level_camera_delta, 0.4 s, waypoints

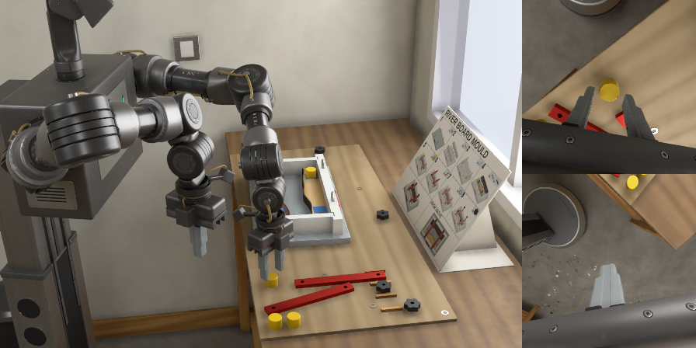R -150 768 1190, 0 100 0, 86 0 -52, 0. L -10 971 1405, 0 100 0, 68 0 73, 41. Base. Camera 1904, -2 45 89, 100 4 0

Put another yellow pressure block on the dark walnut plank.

R500500500500499500501 L499525502501499500500 B500500500
